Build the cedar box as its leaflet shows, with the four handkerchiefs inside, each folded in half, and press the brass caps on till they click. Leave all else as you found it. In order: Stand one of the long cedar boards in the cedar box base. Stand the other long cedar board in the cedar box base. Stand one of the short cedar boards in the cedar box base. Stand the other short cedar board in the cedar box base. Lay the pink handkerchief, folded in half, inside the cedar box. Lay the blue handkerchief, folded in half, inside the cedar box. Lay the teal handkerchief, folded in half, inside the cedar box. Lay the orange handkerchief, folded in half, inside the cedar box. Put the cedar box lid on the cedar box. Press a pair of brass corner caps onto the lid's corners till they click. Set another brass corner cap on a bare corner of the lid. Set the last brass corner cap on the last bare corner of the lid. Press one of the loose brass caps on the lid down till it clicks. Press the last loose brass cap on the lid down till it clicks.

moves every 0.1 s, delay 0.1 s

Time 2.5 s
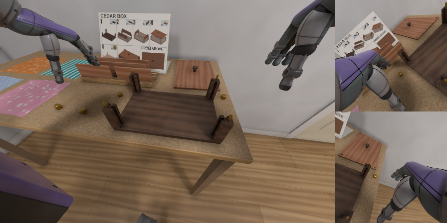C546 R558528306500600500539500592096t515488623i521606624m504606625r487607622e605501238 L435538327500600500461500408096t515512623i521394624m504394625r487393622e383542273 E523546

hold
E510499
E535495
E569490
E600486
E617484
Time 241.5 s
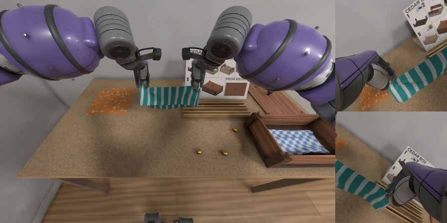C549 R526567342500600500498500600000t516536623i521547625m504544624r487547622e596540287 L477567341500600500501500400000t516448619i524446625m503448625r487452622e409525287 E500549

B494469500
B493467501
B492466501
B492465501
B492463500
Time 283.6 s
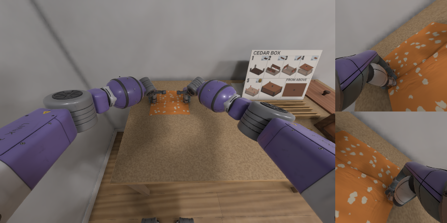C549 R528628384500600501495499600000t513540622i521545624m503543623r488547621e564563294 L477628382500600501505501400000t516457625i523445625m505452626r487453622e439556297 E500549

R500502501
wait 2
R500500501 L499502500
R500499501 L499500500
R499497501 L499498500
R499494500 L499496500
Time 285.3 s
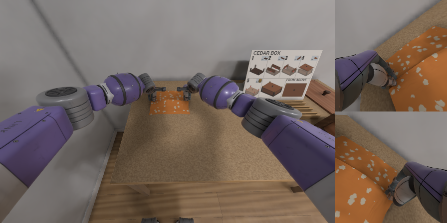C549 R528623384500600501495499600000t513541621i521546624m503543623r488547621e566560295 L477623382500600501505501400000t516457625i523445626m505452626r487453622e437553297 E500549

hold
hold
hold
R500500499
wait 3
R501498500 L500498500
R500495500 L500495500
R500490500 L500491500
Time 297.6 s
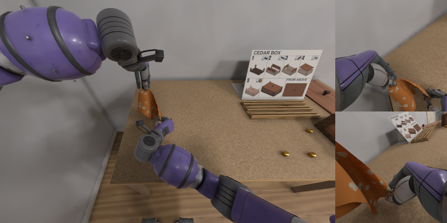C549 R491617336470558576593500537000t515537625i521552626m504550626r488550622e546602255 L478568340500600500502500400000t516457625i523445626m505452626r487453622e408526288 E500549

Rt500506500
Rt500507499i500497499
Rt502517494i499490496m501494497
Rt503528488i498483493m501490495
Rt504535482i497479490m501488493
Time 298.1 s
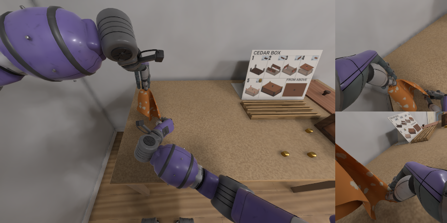C549 R491617336470558576593500537000t515538625i521549625m503548626r488547622e546602255 L478568340500600500502500400000t516457625i523445626m505452626r487453622e408526288 E500549

R499500501t504535483
hold
R500500501
R500500501m498490494
hold
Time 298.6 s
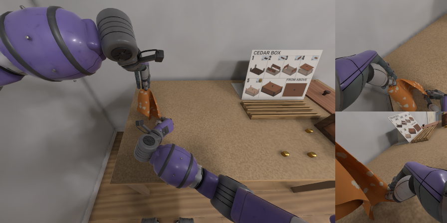C549 R491617336470558576593500537000t516538625i522549625m507547626r488547622e546602256 L478568340500600500502500400000t516457625i523445626m505452626r487453622e408526288 E500549

hold
hold
hold
hold
hold
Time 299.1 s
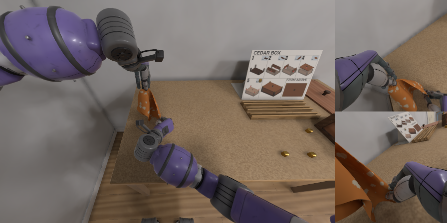C549 R491617337470558576593500537000t515539625i522549625m503546625r488547622e546602256 L478568340500600500502500400000t516457625i523445626m505452626r487453622e408526288 E500549

hold
hold
hold
hold
hold
hold
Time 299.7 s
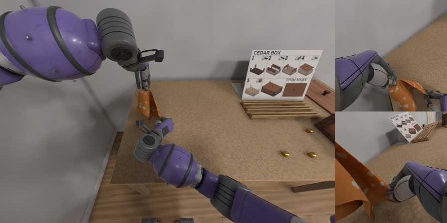C549 R491617337470558576593500537000t515539625i522549625m503546625r488547622e546602256 L478568340500600500502500400000t516457625i523445626m505452626r487453622e408526288 E500549

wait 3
R503498500500499499500
R506496501499497498500
R510494501497495497500
R512492501497494495500
R515489502496492494500e523495507
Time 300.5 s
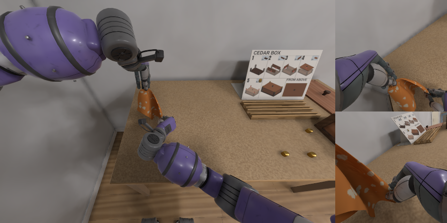C549 R495615337468561572590497542000t515539625i522549625m503546625r488547622e551602256 L478568340500600500502500400000t516457625i523445626m505452626r487453622e408526288 E500549

R517487503495490493500
R518486503495490492500
R518487502495490492500
R517487502495490493500
R517486503494489492500
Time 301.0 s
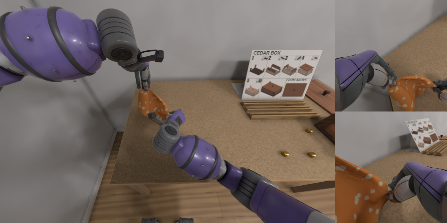C549 R505608338465573559579489561000t515539625i522549625m503546625r488547622e564598261 L478568340500600500502500400000t516457625i523445626m505452626r487453622e408526288 E500549

R517485503494489491500e524487512
R516486503494489491500e524485512
R515485503494489492500
R515484503494488492500
R514484503494488491500
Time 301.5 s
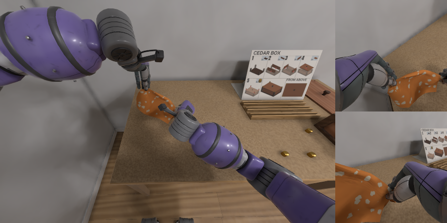C549 R513600339467584543562485577000t514540625i522549625m503546625r488547622e576591266 L478568340500600500502500400000t516457625i523445626m505452626r487453622e408526288 E500549

R513483503495489491500
R512483503494489492500
R512483503494489492500
R511482503494488491500
R510482503494488491500e512479514
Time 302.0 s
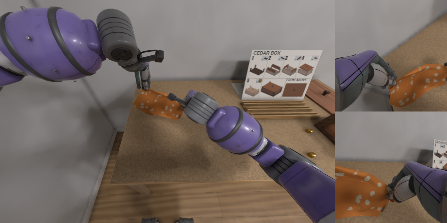C549 R519591340474593528542485590000t514540625i522549625m502546625r488547622e583582272 L478568340500600500502500400000t516457625i523445626m505452626r487453622e408526288 E500549

R509481503494489492500e511479514
R509481503494489492500
R508481502494489492500
R507480502494489491500
R506479503494489492500
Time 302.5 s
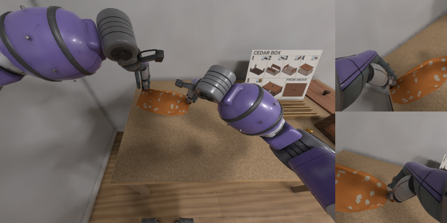C549 R524582340484598514523490597000t514540625i522549625m502546625r488547622e587571279 L478568340500600500502500400000t516457625i523445626m505452626r487453622e408526288 E500549

R506479503495490493500
R506478502495490492500
R505479501495490492500
R504481502495491493500
R503485502496493495500
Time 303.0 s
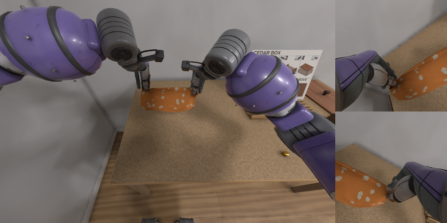C549 R527571341496600503504497600000t514540625i522549625m502546625r488547622e587561285 L478568340500600500502500400000t516457625i523445626m505452626r487453622e408526288 E500549

R503489501497494496500
R502492500498496497500
R501496500
hold
hold
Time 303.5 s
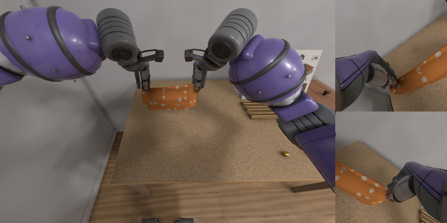C549 R528568341500600500498500600000t514541625i522549625m502547625r488547622e586558287 L478568340500600500502500400000t516457625i523445626m505452626r487453622e408526288 E500549

hold
hold
hold
hold
hold
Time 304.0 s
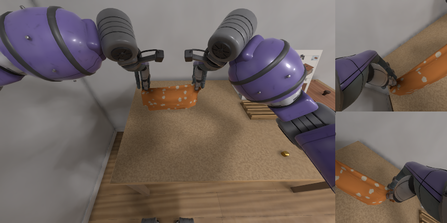C549 R528568341500600500498500600000t514541625i522549625m502547625r488547622e586558287 L478568340500600500502500400000t516457625i523445626m505452626r487453622e408526288 E500549

hold
R500500500500499500500
hold
B500498500
B499496500
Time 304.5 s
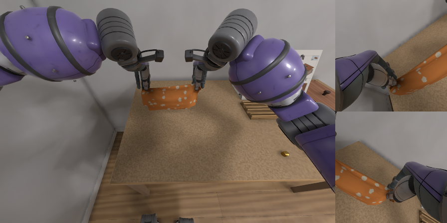C549 R528568341500600500497500600000t514541625i522549625m502547625r488547622e586558287 L478568340500600500502500400000t516457625i523445626m505452626r487453622e408526288 E500549

B499495500
B499494500
B499493500
B499491500
B499489500
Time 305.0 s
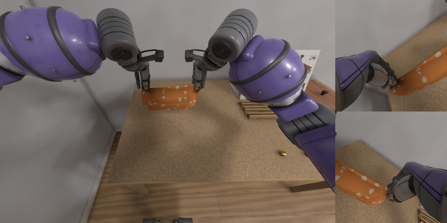C549 R528568341500600500497500600000t514541625i522549625m502547625r488547622e587558287 L478568340500600500502500400000t516457625i523445626m505452626r487453622e408526288 E500549

B498488500
B498486501
B498485501
B498484500
B497482500
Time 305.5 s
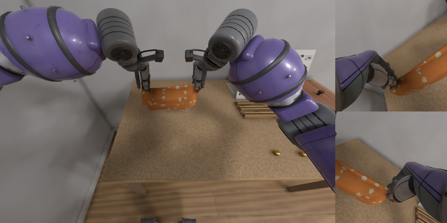C549 R528568341500600500497500600000t514541625i522549625m502547625r488547622e586558287 L478568340500600500502500400000t516457625i523445626m505452626r487453622e408526288 E500549

B497480500
B497479501
B497478500
B497478500
B497476500
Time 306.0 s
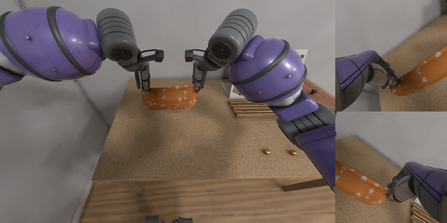C549 R528568341500600500497500600000t514541625i522549625m502547625r488547622e586558287 L478568340500600500502500400000t516457625i523445626m505452626r487453622e408526288 E500549

B496474501
B496473501
B496472501
B496471500
B496470500
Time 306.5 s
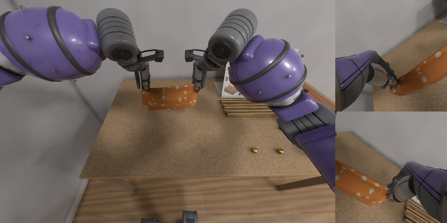C549 R528568341500600500497500600000t514541625i522549625m502547625r488547622e587558287 L478568340500600500502500400000t516457625i523445626m505452626r487453622e408526288 E500549

B495469500
B495468501
B495467501
B495467501
B495466500
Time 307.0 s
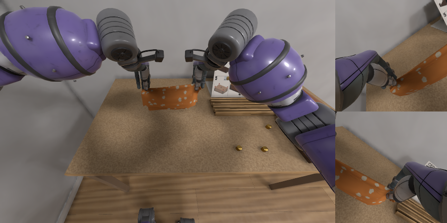C549 R528568341500600500497500600000t514541625i522549625m502547625r488547622e586558287 L478568340500600500502500400000t516457625i523445626m505452626r487453622e408526288 E500549

B495464500
B495464501
B495462501
B495461501
B495462501
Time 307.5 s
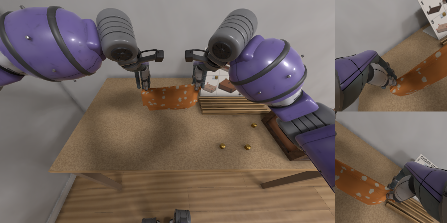C549 R528568341500600500497500600000t514541625i522549625m502547625r488547622e586558287 L478568340500600500502500400000t516457625i523445626m505452626r487453622e408526288 E500549

B494461501
B494460500
B494460500
B494460501
B494459501
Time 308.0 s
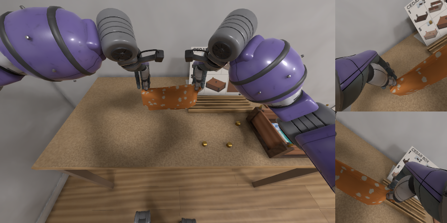C549 R528568341500600500497500600000t514541625i522549625m502547625r488547622e586558287 L478568340500600500502500400000t516457625i523445626m505452626r487453622e408526288 E500549

B494459501
B494459501
B494457501
B494457500
B494458500
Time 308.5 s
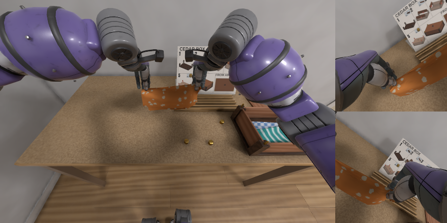C549 R528568341500600500497500600000t514541625i522549625m502547625r488547622e586558287 L478568340500600500502500400000t516457625i523445626m505452626r487453622e408526288 E500549

B494459501
B494459501
B494458501
B494458501
B494457501
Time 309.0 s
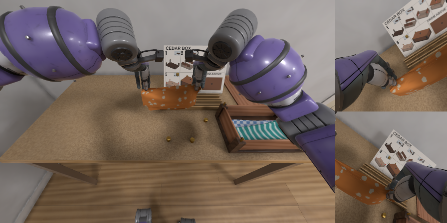C549 R528568341500600500497500600000t514541625i522549625m502547625r488547622e586558287 L478568340500600500502500400000t516457625i523445626m505452626r487453622e408526288 E500549

B494459500
B494459500
B494459501
B495459501
B495459501
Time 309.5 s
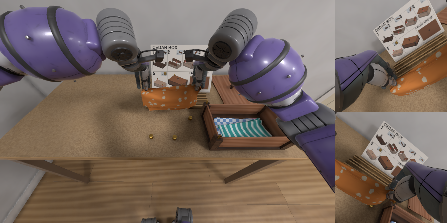C549 R528568341500600500497500600000t514541625i522549625m502547625r488547622e584558288 L478568340500600500502500400000t516457625i523445626m505452626r487453622e405526288 E500549

B494460501
B494460501
B494461500
B494461500
B495463501
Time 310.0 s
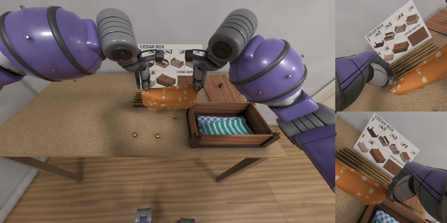C549 R528568341500600500497500600000t514541625i522549625m502547625r488547622e586558287 L478568340500600500502500400000t516457625i523445626m505452626r487453622e408526288 E500549

B495464501
B495464501
B495465500
B495465500
B495467501
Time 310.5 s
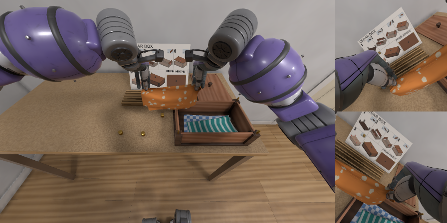C549 R528568341500600500497500600000t514541625i522549625m502547625r488547622e586558287 L478568340500600500502500400000t516457625i523445626m505452626r487453622e407526288 E500549

B495467501
B496468501
B496469500
B496471500
B496473500
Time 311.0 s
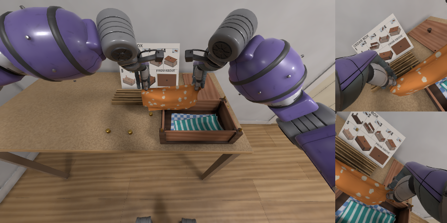C549 R528568341500600500497500600000t514541625i522549625m502547625r488547622e585558287 L478568340500600500502500400000t516457625i523445626m505452626r487453622e406526288 E500549

B496473501
B496474501
B496475501
B497476500
B497477500
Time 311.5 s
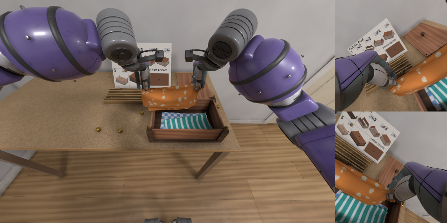C549 R528568341500600500497500600000t514541625i522549625m502547625r488547622e586558287 L478568340500600500502500400000t516457625i523445626m505452626r487453622e408526288 E500549

B497479500
B497481500
B497481501
B498483501
B498484500
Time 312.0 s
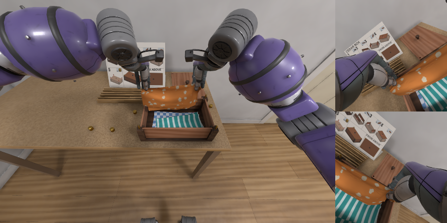C549 R528568341500600500497500600000t514541625i522549625m502547625r488547622e586558287 L478568340500600500502500400000t516457625i523445626m505452626r487453622e408526288 E500549

B498486500
B498488500
B498489500
B498490500
B499491500
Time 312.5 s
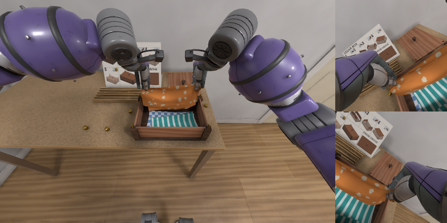C549 R528568341500600500497500600000t514541625i522549625m502547625r488547622e586558287 L478568340500600500502500400000t516457625i523445626m505452626r487453622e408526288 E500549

B499493500
B499495500
B500496500
hold
hold
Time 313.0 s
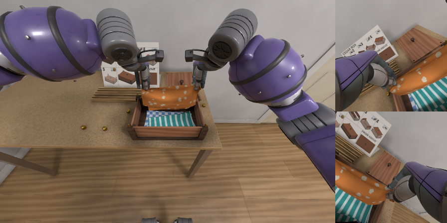C549 R528568341500600500497500600000t514541625i522549625m502547625r488547622e586558287 L478568340500600500502500400000t516457625i523445626m505452626r487453622e408526288 E500549

hold
hold
hold
hold
hold
